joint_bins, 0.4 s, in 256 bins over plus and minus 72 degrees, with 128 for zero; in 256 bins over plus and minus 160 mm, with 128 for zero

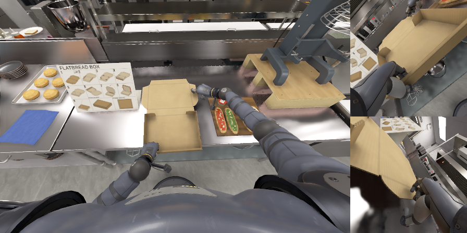R joints 43 28 -47 48 112 -33 -96, 704 -205 39, 47 15 -87, 44 82 37, 30, tips 16 16 107, 16 78 107, 6 44 74, -10 41 66, -22 39 60. L joints -16 26 -43 126 -22 -65 44, 317 86 11, 8 -1 -100, -98 17 -8, 3, tips 15 -39 123, 20 -58 124, 3 -56 124, -13 -54 121, -27 -56 110. Torso joints 868. Base. Head -4 57. Camera 119 -5 676, 54 -4 -84, -7 -100 0

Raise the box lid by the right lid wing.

129 123 126 126 125 132 130 80 128 128 128 128 128 128 128 128 128 128 128 128 128 128 128 128 128 128 128 128 128 128 0 128 128 128 128 128 128 128 128 128 128 128 128 128 128 128 128 128 128 128 128 128
